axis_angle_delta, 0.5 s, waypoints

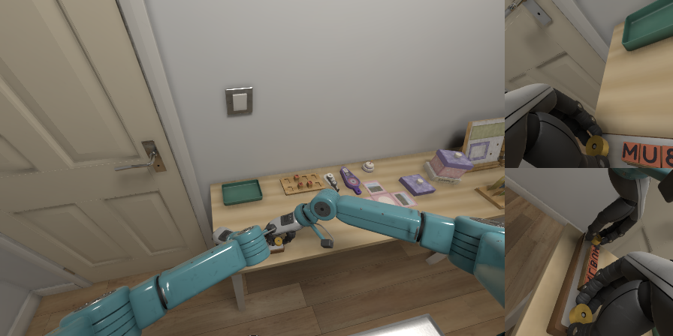R 388 -159 44, 0 0 -100, 27 96 0, 21, tips 15 29 125, 24 65 126, 6 66 125. L 392 5 44, 0 0 -100, -74 -67 0, 21, tips 14 -29 125, 24 -65 126, 7 -65 125. Base. Head -11 44. Camera 114 -16 668, 70 -14 -70, -20 -98 0

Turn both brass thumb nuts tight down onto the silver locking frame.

right position: -0.1 0.1 -0.1; rotation: 0.00 0.02 -1.00 23.4; gripper: 0.2; thumb: 0.2 1.9 -0.6; index: -0.1 -0.9 -0.3; middle: -0.1 -0.8 -0.4
left position: 0.0 0.0 0.0; rotation: 0.02 -0.01 -1.00 23.2; gripper: 0.4; thumb: 0.1 -1.3 -0.4; index: -0.1 0.7 -0.3; middle: -0.1 0.5 -0.3
head: 0.1 0.0
